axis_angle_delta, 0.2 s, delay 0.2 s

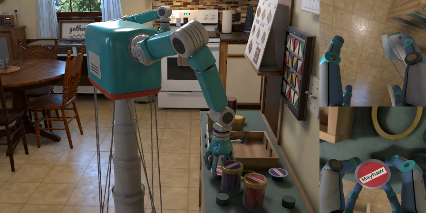R 149 -613 41, 0 1 -100, -83 -56 -1, 64, tips 0 -39 123, 38 0 123, 0 39 123, -39 0 123. L 390 341 319, 0 0 -100, 53 -85 0, 126, tips 0 73 123, 73 0 123, 0 -73 123, -73 0 123. Base. Camera -526 -1585 687, 39 86 -32, 91 -42 -2

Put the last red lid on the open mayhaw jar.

right position: 0.1 0.1 0.3; rotation: -0.02 0.05 1.00 0.3; gripper: 6.2; thumb: 0.0 0.1 0.0; index: -0.1 0.0 0.0; middle: 0.0 -0.1 0.0; ring: 0.1 0.0 0.0
left position: 0.0 0.0 0.0
base: 0.0 0.0 0.0
